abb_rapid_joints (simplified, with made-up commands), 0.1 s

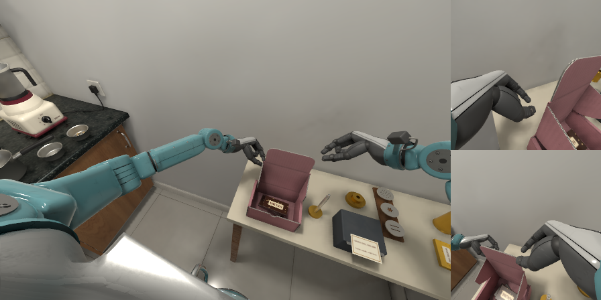R joints 49 33 -40 95 67 -61 48, 537 -78 1093, -16 69 -70, 99 14 -9, 3, tips 15 34 124, 16 60 125, 6 43 74. L joints 40 32 -47 77 78 -36 25, 555 99 952, -8 -74 -67, -100 10 2, 2, tips 15 -34 123, 16 -59 124, 7 -43 73. Torso joints 412. Base. Camera 109 34 1468, 62 30 -73, 43 -90 0
T_ROB_R: MoveAbsJ [49.4,32.7,-40.2,95.4,66.8,-60.8,47.9], v10, fine, tool0;
T_ROB_R: g_MoveTo 3.0;
T_ROB_R: Set_thumb [15.2,33.6,124.2];
T_ROB_R: Set_index [15.6,60.0,125.3];
T_ROB_R: Set_middle [5.8,43.1,73.7];
T_ROB_L: MoveAbsJ [40.3,31.7,-47.4,77.0,77.6,-35.7,24.5], v10, fine, tool0;
T_ROB_L: g_MoveTo 2.2;
T_ROB_L: Set_thumb [15.4,-34.1,123.5];
T_ROB_L: Set_index [16.0,-59.3,124.5];
T_ROB_L: Set_middle [6.5,-43.3,73.1];
Set_torso [411.6];
Set_base [0.0,0.0,0.0];

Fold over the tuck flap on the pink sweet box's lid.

T_ROB_R: MoveAbsJ [52.5,27.1,-43.6,96.5,59.3,-64.2,57.5], v300, fine, tool0;
T_ROB_R: g_MoveTo 0.0;
T_ROB_R: Set_thumb [15.2,37.6,124.2];
T_ROB_R: Set_index [16.6,56.0,125.3];
T_ROB_R: Set_middle [5.7,43.2,73.9];
T_ROB_L: MoveAbsJ [41.4,29.2,-48.0,73.5,79.3,-36.6,20.5], v150, fine, tool0;
T_ROB_L: g_MoveTo 6.2;
T_ROB_L: Set_thumb [15.4,-31.0,124.4];
T_ROB_L: Set_index [15.2,-62.2,125.1];
T_ROB_L: Set_middle [5.9,-43.4,73.0];
Set_base [0.2,0.1,0.0];
